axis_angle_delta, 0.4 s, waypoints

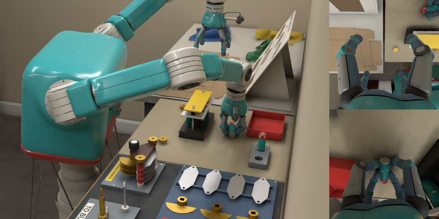R 517 -3 814, 0 13 -99, -69 72 9, 26, tips 0 -19 122, 22 0 122, 0 21 122, -19 0 123. L 443 221 1017, 0 0 -100, 55 -84 0, 118, tips 0 66 123, 65 0 123, 0 -66 123, -65 0 124. Base. Camera 401 -1384 1536, -7 90 -43, 100 8 1

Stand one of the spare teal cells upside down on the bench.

right position: 0.0 0.0 4.4; gripper: 1.2; thumb: 0.0 1.1 -0.6; index: -1.7 0.0 -0.8; middle: 0.0 -2.0 -0.9; ring: 2.0 0.0 -1.0
left gripper: 11.8; thumb: 0.0 0.0 0.1; index: 0.0 0.0 0.0; middle: 0.0 0.0 0.1; ring: 0.0 0.0 0.0
base: 0.0 0.0 0.0
